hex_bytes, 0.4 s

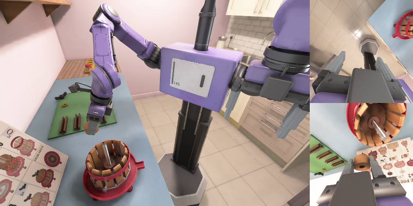R -225 370 388, -38 92 -4, 11 0 -99, 48. L 223 201 235, 0 100 0, -81 0 58, 94. Base. Camera 1468, 1 56 83, 100 -2 0

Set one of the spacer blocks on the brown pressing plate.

9EEA7572680080080097C800800800800800800000800800800
